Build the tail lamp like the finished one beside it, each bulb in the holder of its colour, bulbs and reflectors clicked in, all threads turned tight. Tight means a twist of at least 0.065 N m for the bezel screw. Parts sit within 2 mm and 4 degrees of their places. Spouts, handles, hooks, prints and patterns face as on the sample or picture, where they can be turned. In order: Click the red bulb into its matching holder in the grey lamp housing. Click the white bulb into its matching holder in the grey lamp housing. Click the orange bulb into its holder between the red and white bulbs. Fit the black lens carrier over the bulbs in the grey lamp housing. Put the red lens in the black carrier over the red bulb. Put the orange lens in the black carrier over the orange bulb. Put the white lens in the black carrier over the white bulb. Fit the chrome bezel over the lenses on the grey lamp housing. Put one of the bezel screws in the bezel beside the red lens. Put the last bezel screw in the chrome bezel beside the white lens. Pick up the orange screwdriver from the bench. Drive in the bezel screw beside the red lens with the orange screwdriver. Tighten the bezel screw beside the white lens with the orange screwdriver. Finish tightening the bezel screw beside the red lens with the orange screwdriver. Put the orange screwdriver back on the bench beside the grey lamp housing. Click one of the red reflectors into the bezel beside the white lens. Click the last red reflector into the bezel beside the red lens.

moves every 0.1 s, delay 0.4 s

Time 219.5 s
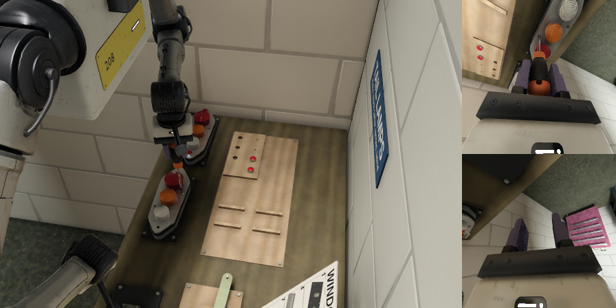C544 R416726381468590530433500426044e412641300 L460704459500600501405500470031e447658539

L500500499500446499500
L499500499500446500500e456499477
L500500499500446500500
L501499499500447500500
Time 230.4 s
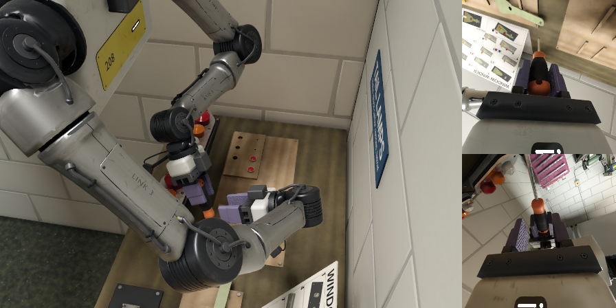C544 R492700410408532523466467412044e485649345 L480699416535582455535533588031e500656509

R491503502500501501500
R482506505
R476509506
R477508506
R482506505
R487504503
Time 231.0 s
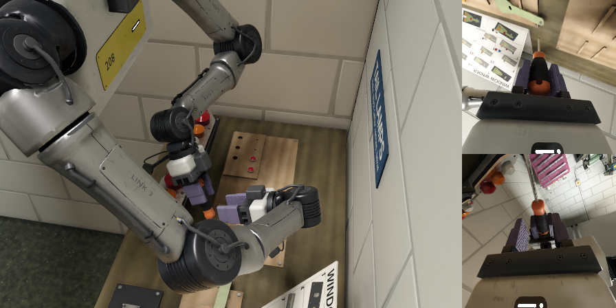C544 R489701411408531524465466412044e483650345 L480699416535582455535533588031e500656509

R494502501
R498501500
hold
hold
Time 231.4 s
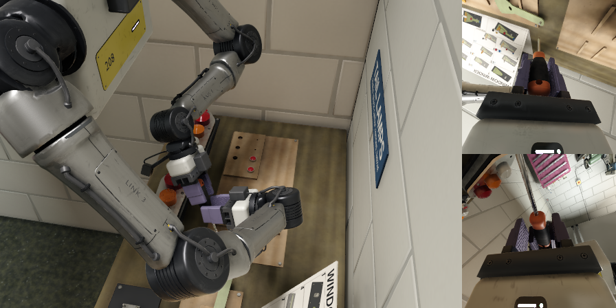C544 R481704413408531524465466412044e480653344 L480699416535582455535533588031e500656509

R500500500500500500460
R500500500500500500460
R500500500500500500460
hold
R500500500500500500460
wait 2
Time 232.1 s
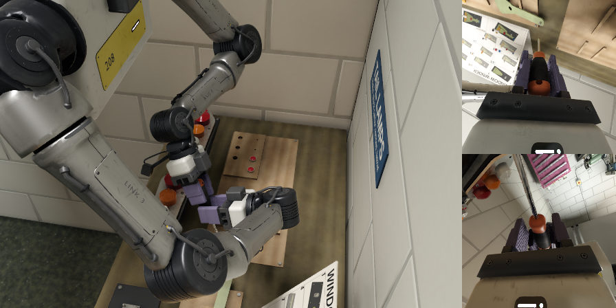C544 R481704413408531524465466412044e479653344 L480699416535582455535533588031e500656509

hold
hold
hold
L500500500500500500513
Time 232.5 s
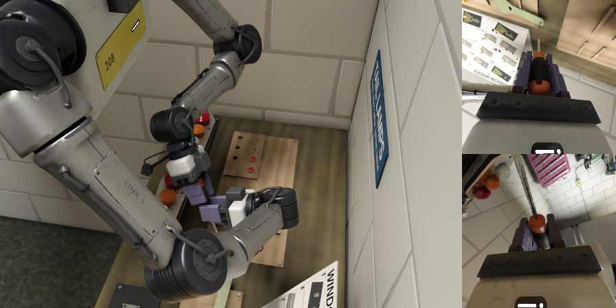C544 R481704413408531524465466412029e479653344 L480699416535582455535533588031e500656509

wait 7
L498495503
L495487508
L490475514
L486464519
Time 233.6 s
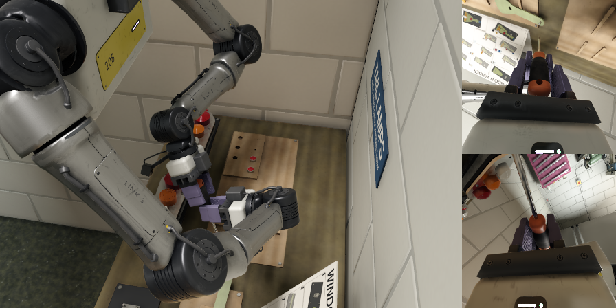C544 R481704413408531524465466412029e479653344 L480699416535582455535533588044e500656509

L498463515
L524473503501499500500
R499502500500499498500 L547482491502498499500
R494507499501499495500 L555487485502498499500e532476492
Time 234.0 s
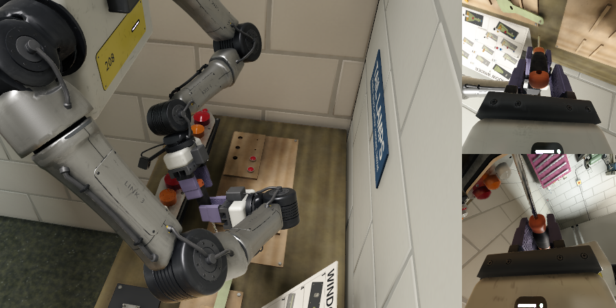C544 R481704413408531524465466412029e479653344 L478693418535582455535533588044e500655511

R486514499501498490500 L554490484502499499500
R479520499501498485500 L554491484502499499500
R476524500501497482500 L555490484502499499500
R475525499501497481500 L555490484502499499500
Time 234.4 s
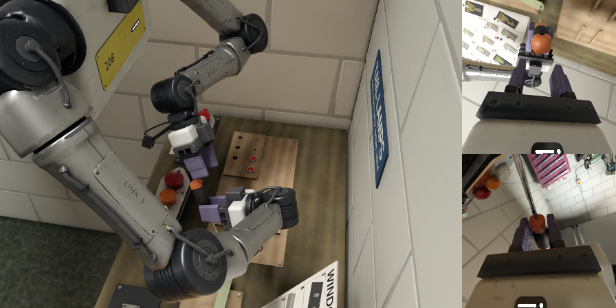C544 R480705413409533523466467412029e479653343 L488681420536583457534531589044e509647512

R475525499501496481500 L553490485502498499500
R475526499501495480500 L551491486502498499500
R475526499501495480500 L543492488
R475525499500495481500 L532494491501500500500
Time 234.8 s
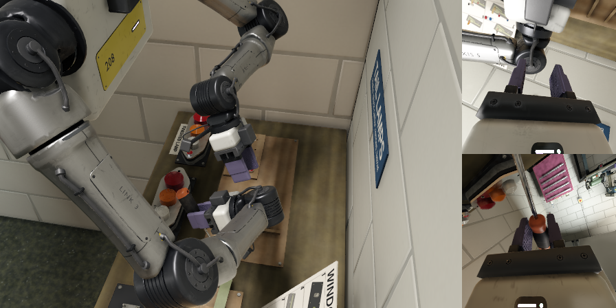C544 R472714413417551521463476410029e474654338 L510677414538584460533528590044e520638509

R475525498499495481500 L518496494501500500500
R475525499499494481500
R475524499499494481500 L501500500
R476524499499494481500
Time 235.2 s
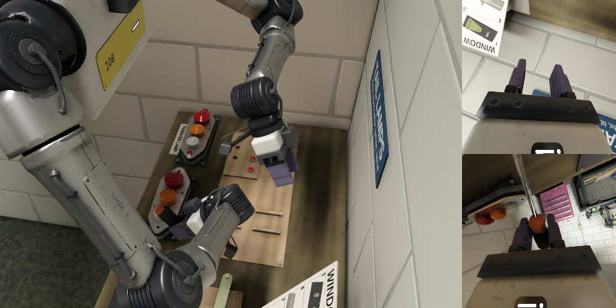C544 R462724412433572517464488408029e468656334 L530674409539584463532526591044e526631506

R476524499498493481500
R477524499498493482500
R480524500498494485500
R487526499498496490500
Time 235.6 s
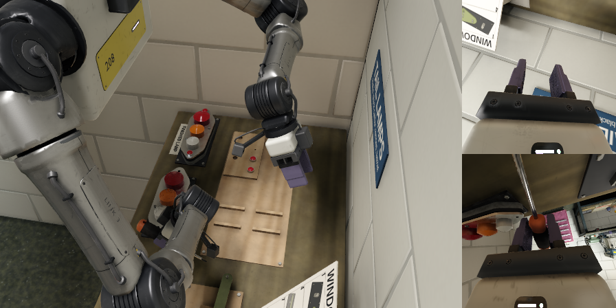C544 R451735412454588511470496405029e461659333 L533673407539585463532525591044e526630505

R494523499499498494500
R499517499
R500510500
R501504500
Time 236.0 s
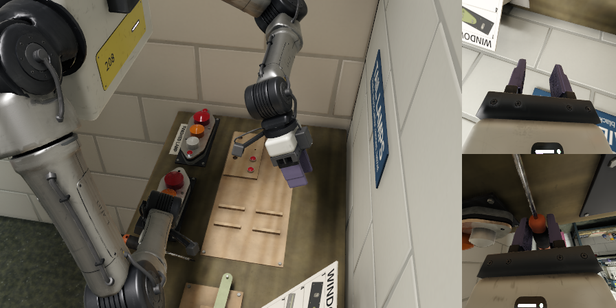C544 R443744411472596506477500403029e455662335 L533673408539585463532525591044e526630505

hold
hold
R500500500500500500515
hold
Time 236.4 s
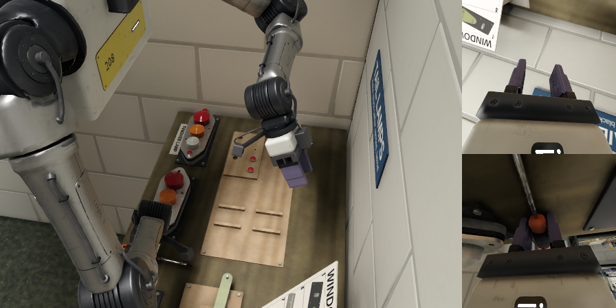C544 R441752411477597505479500402029e452665339 L533673407539585463532525592044e526630505

hold
hold
hold
hold
R500498499
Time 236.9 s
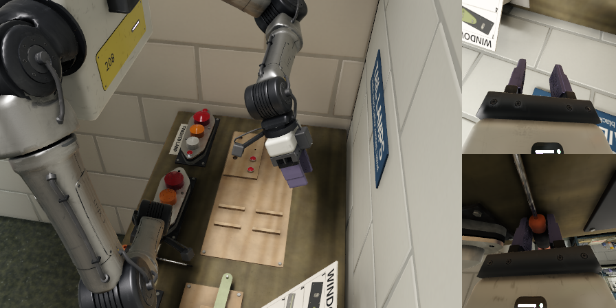C544 R441752411478597505479500402036e452665338 L533673408539585463532525591044e526630505

R500490499
R499481496
R492474485497499501500e502491481
R483472472495499503500e500487473
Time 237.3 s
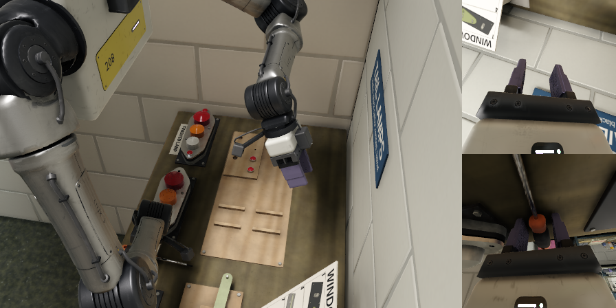C544 R441752411477597505479500402044e452665339 L533673408539585463532525592044e526630505

R478471463494499504500
R476470460493498504500 L500500500
R476470460493498503500
R475470460493498503500
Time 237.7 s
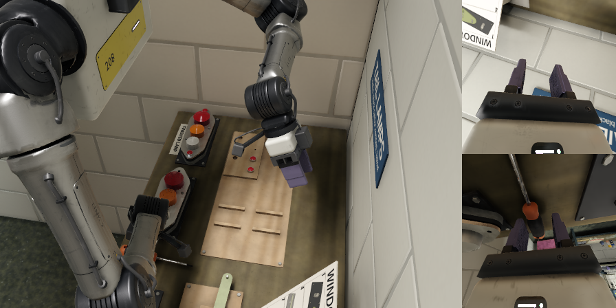C544 R438742405476597502480497402044e452661331 L533673408539584463532525591044e526630505

R474470459493498504500e490480469
R475470459493498504500e490479470
R476471460493499503500e488478471
R476471460493499503500
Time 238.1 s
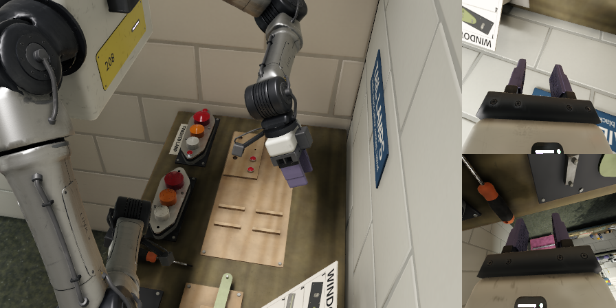C544 R430731391473596493482488402044e449656321 L533673408539584463532525592044e526630505

R477472462493498504500
R480474465493498503500
R484480473495499502500
R489487482497499502500
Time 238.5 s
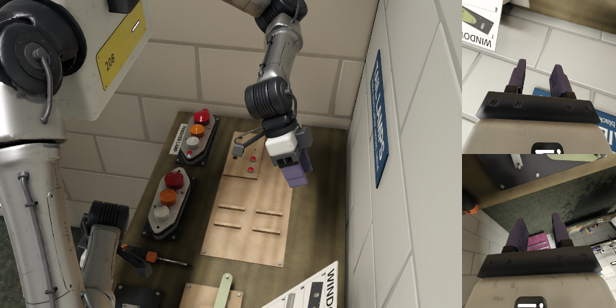C544 R420719375469594484484478404044e445648308 L533673408539584463532525591044e526630505

R495494492
R499498498
hold
hold
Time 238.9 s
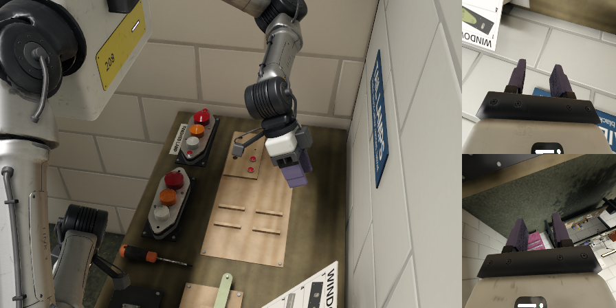C544 R413709362466591476487470405044e438638298 L533673407539584463532525591044e526630505

hold
L501501501499498501500
L501504502498496502500e494507503
L501507504498494504500e490512505
L501511507497491507500e487516507
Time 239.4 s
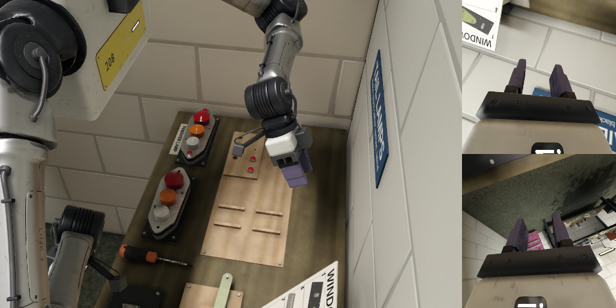C544 R412708360465590475488469406044e437637296 L533673408539585463532525592044e526630505

L502514510496488508500e484518510
L503518513496486509500e480521512
L503521516496484511500e475523514
L503525522495481513500e471525517
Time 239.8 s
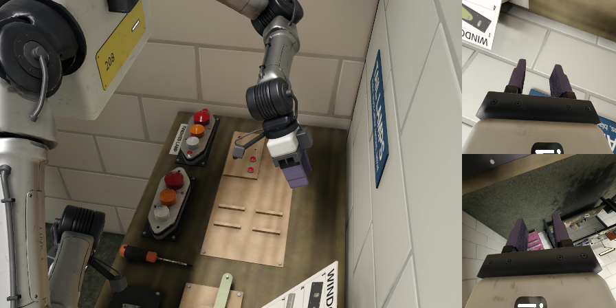C544 R412708360465590475488469406044e437637296 L533675409538585464525529593044e524633506

L502529527496479513500e467525519
L500533533497477513500e464524520
L499536538498475513500e460522521
L497538544498474514500e458520523
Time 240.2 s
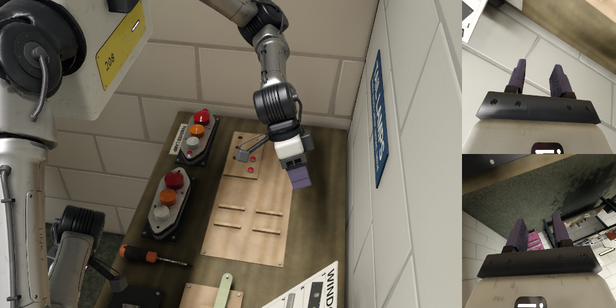C544 R412708360465590475488469406044e437637296 L534683414532588466500536593044e516641511

L494540549499474514500e456517524
L490541554501474513500e455514524
L487540558503474512500e455511523
L484539560504475512500e456507523
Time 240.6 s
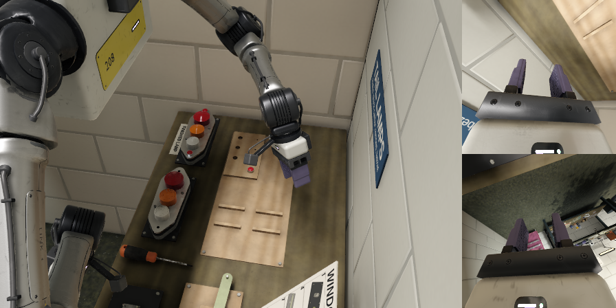C544 R412708360465590475488469406044e437637296 L534698431525593472458536583044e497653521

L482536560504476511500e459503522
L479532560505478510500e461500521
L478528558505479509500e463498520
L478524555505481507500e467496518
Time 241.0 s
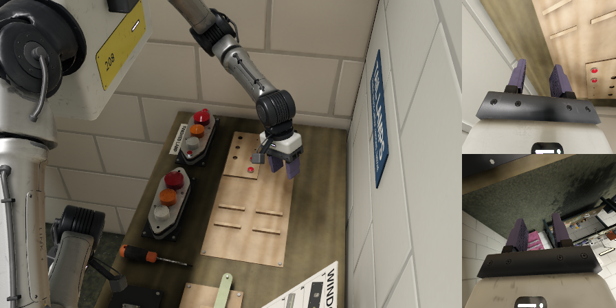C544 R412708360465590475488469406044e437637296 L530713451517597481428525565044e483657529

L479520550506484506500e471495515
L481516544506487505500e476495512
L483512535504489504500e481495510
L487509527503492503500e486496508
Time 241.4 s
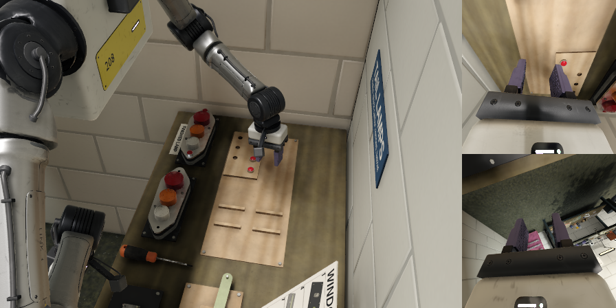C544 R412708360465590475488469406044e437637296 L521725475507599491409510540044e467657537

L491506519503494502500
L496502510
hold
L500500500
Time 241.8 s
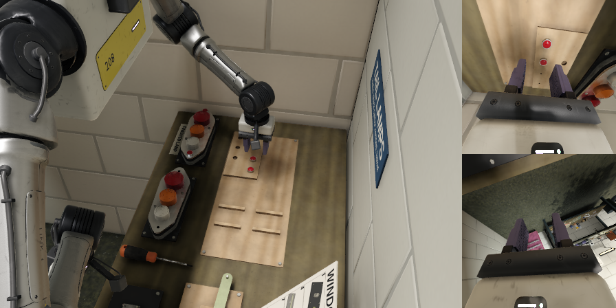C544 R412708360465590475488469406044e437637296 L513732493501600498403501522044e455654543

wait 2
L500501500500496500490
L500502500500492501500
L501503500500487501500
L502503500500484500500
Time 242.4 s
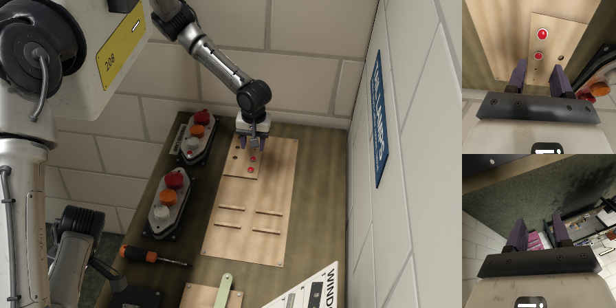C544 R412708360465590475488469406044e437637296 L511733496500600500402500520044e454654544

L501504500500482500500
L501505501500481500500
L502505501500481500500
L502504501500481499500
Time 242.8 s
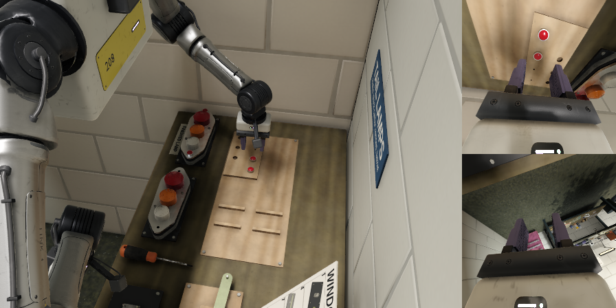C544 R412708360465590475488469406044e437637296 L512733496500600500400500510044e453655543

L501504501500481500500
L501505501500481500500
L502505500500481500500e491508486
L502504500500481500500e490508485
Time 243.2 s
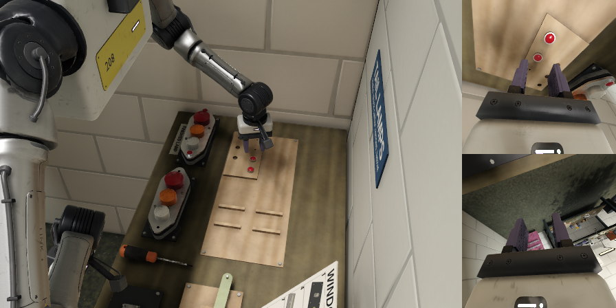C544 R412708360465590475488469406044e437637296 L512735496500600500401500483034e451658539

L501504500500480500500
L502504501500480500500
L502505501500481500500
L501505500500481500500
